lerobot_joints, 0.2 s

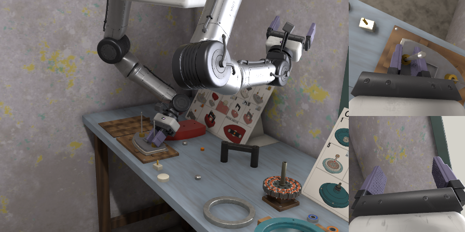R joints -51 16 4 134 9 46 15, 230 -275 514, 76 17 62, 30 -95 -12, 94. L joints -1 25 -58 76 53 -90 42, 75 172 57, -77 -3 -64, -4 100 0, 21. Torso joints 653. Base. Camera -880 -968 696, 64 69 -34, 74 -68 1
{"right_j1.pos": -50.9, "right_j2.pos": 16.0, "right_j3.pos": 4.5, "right_j4.pos": 133.6, "right_j5.pos": 8.9, "right_j6.pos": 46.3, "right_j7.pos": 14.5, "right_grip.pos": 100, "left_j1.pos": -1.1, "left_j2.pos": 25.0, "left_j3.pos": -58.1, "left_j4.pos": 76.2, "left_j5.pos": 53.1, "left_j6.pos": -89.7, "left_j7.pos": 41.6, "left_grip.pos": 22, "t1.pos": 653.0, "forward.pos": 0.0, "left.pos": 0.0, "turn_left.pos": 0.0}

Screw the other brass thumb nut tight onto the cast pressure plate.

{"right_j1.pos": -50.9, "right_j2.pos": 16.0, "right_j3.pos": 4.4, "right_j4.pos": 133.6, "right_j5.pos": 8.9, "right_j6.pos": 46.3, "right_j7.pos": 14.5, "right_grip.pos": 100, "left_j1.pos": 2.7, "left_j2.pos": 22.8, "left_j3.pos": -66.1, "left_j4.pos": 75.1, "left_j5.pos": 46.8, "left_j6.pos": -95.2, "left_j7.pos": 35.8, "left_grip.pos": 13, "t1.pos": 653.0, "forward.pos": -0.1, "left.pos": 0.0, "turn_left.pos": 0.0}
